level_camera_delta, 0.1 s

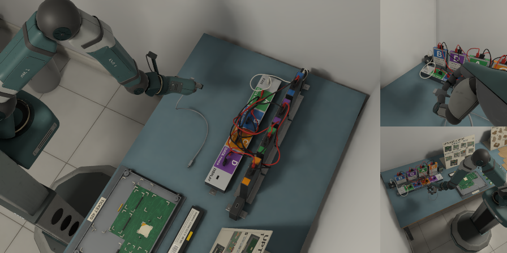R -89 1250 789, 22 80 56, 93 0 -36, 4, tips 18 33 106, 18 59 108, 7 45 63. Base. Camera 1431, -7 89 45, 100 7 0

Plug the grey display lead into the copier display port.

R501501501500500500496t500505498i501494496m500500500 B498500501
